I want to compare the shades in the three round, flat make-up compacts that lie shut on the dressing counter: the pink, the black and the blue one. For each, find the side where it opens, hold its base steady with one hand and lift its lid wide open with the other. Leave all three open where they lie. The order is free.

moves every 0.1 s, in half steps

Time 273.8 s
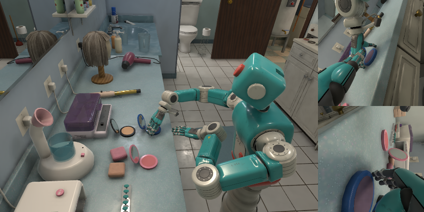C533 R500660445457590506476495403063t510486578i514572581m503573581r492572579l481572566e565634482 L534655422475595518577531444019t537431549i518406564m503399567r488404564l474418555e542635355

Rt500503502i500494502m500495502r500495501l500496503
Rt500504502i500495501m500494501r500495501l500497502
Ri500494500m500495500r500494500
Ri500498500m500495500r500495500l501497501
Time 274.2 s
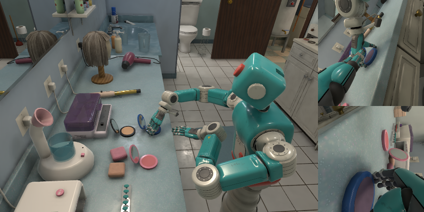C533 R500660445457590506476495403063t510488579i514566582m503567583r492566580l481568568e565633482 L534655422475595518577531444019t537431549i518406564m503399567r488404564l474418555e542635355

Rt501500500i500500501m500495500r500495500
R503498503502498501500t500503501i500497501m500499500r500495500l500497502
R509498525500492500500t500509503i500492501m500498500l500495503
R516498552500484500500t499516503i500490500m500497500
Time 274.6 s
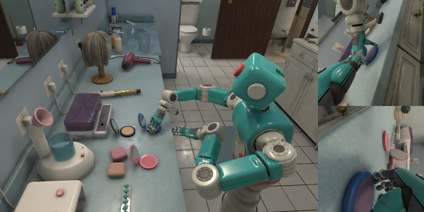C533 R501660449457590504480495402063t509489580i514566583m503566583r492560580l482563571e566633483 L534655422475595518577531444019t537431549i518406564m503399567r488404564l474418555e542635355

R520498573500476500500t500519503i500489501m500495500
R521498582500474500500m500494500
R520498584500472500500t501515503i499486502m500492501
R522500584502472501500t501514502
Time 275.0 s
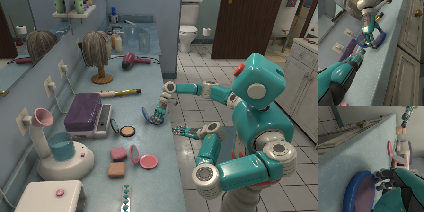C533 R505660466457590496499495400063t509491581i514566582m503566583r492560580l482561571e570630485 L535655422475595518577531444019t537431549i518406564m503399567r488404564l474418555e542635355

R521500586502472501500
R520498584500472500500
R518498572500476500500
R518500557500480500500
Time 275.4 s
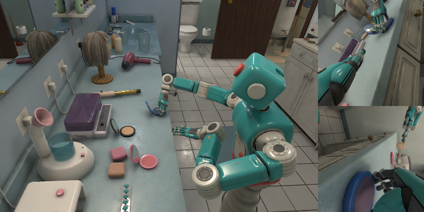C533 R508660483458590488518495402063t509491581i514566582m503566583r492560580l482561571e565629483 L534655423475595518577531444019t537431549i518406564m503399567r488404564l474418555e542635355

R513500531500488500500
hold
hold
hold
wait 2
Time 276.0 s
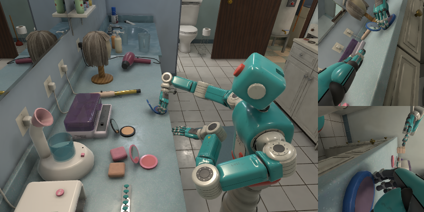C533 R509660485458590486521495402063t509491581i514566582m503566583r492560580l482561571e561628482 L535655422475595518577531444019t537431549i518406564m503399567r488404564l474418555e542635355

R507500494
Rt502514503m500493500
hold
hold
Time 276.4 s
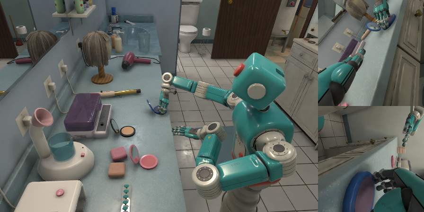C533 R509660485458590486521495402063t509490580i514566582m503566583r492560580l482561571e562629482 L535655422475595518577531444019t537431549i518406564m503399567r488404564l474418555e542635355

Rt501508502i500494501m500497500
Rt500501500i500501500m500501500
Rt500499500i500503500m500503500r500502500l500502499
Rt500497499i500504500m500504500r500505500l500504498
R504498495t501493497i500509496m500510496r500513498l500511494
Rt501490494i500513492m500512493r500520493l499516489
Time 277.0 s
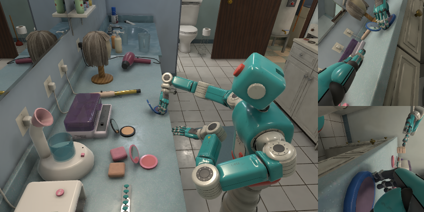C533 R509661485458590486521495402063t509486579i514571582m502572582r492566580l482564570e562629482 L534655422475595518577531444019t537431549i518406564m503399567r488404564l474418555e542635355

Rt500493495i500511493m500510494
Rt500497497i500507495
Rt499501500i500503497
Ri500502497
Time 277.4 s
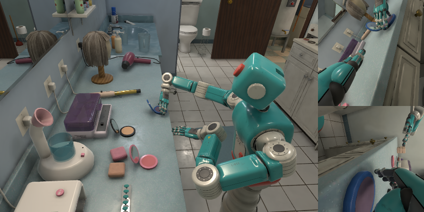C533 R509660485458590486521495402063t509480575i513580577m502581576r492581573l482576562e562629482 L534655422475595518577531444019t537431549i518406564m503399567r488404564l474418555e542635355

Rt501501500i500502498l499502498
Ri500502498l499502498
R508486497i501502498
R513464499i501502498
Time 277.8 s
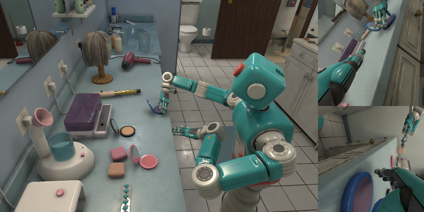C533 R510659485458590486521495402063t510481575i514579577m502582576r492582573l481577562e563628482 L534655422475595518577531444019t537431549i518406564m503399567r488404564l474418555e542635355

R523442503i500502498l500502498
R536428506i500502498
R545424507i500502498
R548424509i500502498
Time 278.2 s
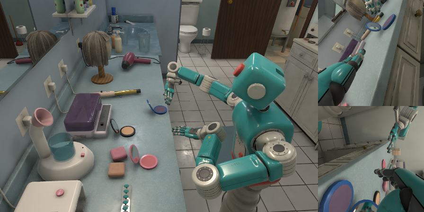C533 R517644487458590486521495402063t510481575i514579578m502582576r492582573l481578561e569623486 L535655422475595518577531444019t537431549i518406564m503399567r488404564l474418555e542635355

R544432509i500502498
R536444506i500502498
R525464502i500502497
R515484500
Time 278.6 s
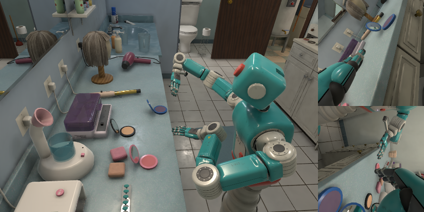C533 R522634489458590486521495402063t510481575i514580577m502582576r492582573l481578560e574618488 L535655422475595518577531444019t537431549i518406564m503399567r488404564l474418555e542635355

hold
hold
hold
hold
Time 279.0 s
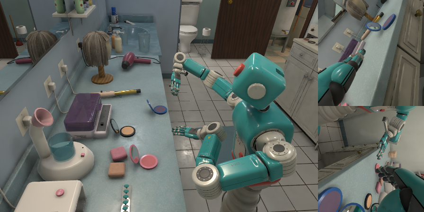C533 R523634489458590486521495402063t510481575i514581575m502582576r492582573l481578560e574618488 L534655422475595518577531444019t537431549i518406564m503399567r488404564l474418555e542635355

hold
hold
hold
hold
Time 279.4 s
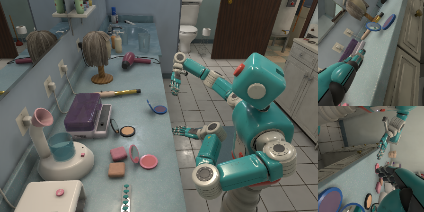C533 R523634489458590486521495402063t510481575i514581575m502582576r492582573l481578560e574618488 L534655422475595518577531444019t537431549i518406564m503399567r488404564l474418555e542635355

done
